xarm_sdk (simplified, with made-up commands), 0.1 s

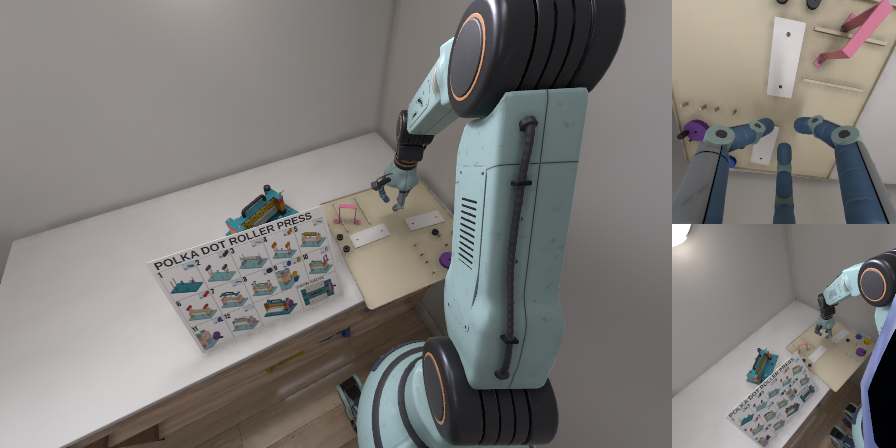R 422 -205 135, 0 1 -100, 92 -40 0, 28, tips 0 -22 146, 20 11 146, -19 11 146. Base. Head -26 54. Camera 37 178 732, 52 -25 -81, -44 -90 0
arm.set_servo_cartesian([421.7, -204.5, 135.3, -179.9, -0.3, 66.7])
arm.set_gripper_position(168)
arm.move_thumb(0.0, -21.8, 146.3)
arm.move_index(19.5, 10.7, 146.2)
arm.move_middle(-18.8, 11.4, 146.3)
base.move(0.0, 0.0, 0.0)
head.move(-25.9, 54.3)

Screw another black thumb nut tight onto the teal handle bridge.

arm.set_servo_cartesian([386.3, -252.2, 121.3, -179.9, -0.1, 66.2])
arm.set_gripper_position(169)
arm.move_thumb(0.0, -21.5, 146.4)
arm.move_index(20.2, 10.7, 146.2)
arm.move_middle(-18.9, 11.8, 146.2)
base.move(-0.1, 0.0, 0.0)
